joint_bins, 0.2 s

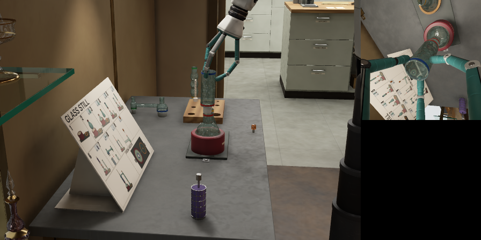R joints 76 58 -79 126 -118 83 124, 476 -173 273, 39 2 -92, -51 84 -20, 44, tips 0 -31 199, 23 13 199, -25 14 199. Torso joints 450. Base. Camera 510 1367 648, 4 -94 -33, -100 -4 -1

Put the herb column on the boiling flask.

126 128 127 128 126 127 128 42 128 128 128 128 128 128 128 128 128 128 128 128 128
